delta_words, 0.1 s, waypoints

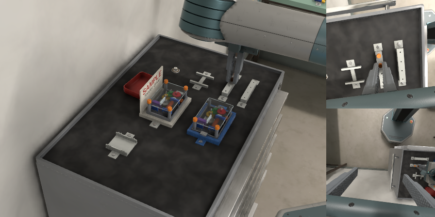R 432 442 1355, 0 100 0, -53 0 -85, 128. L 236 828 1097, 0 100 0, 89 0 -45, 10. Base. Camera 858, 2 66 75, 100 -3 0

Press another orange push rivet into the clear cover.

R right 0 tipaway 0 L up 7 tipaway 0 close 10 B500500500
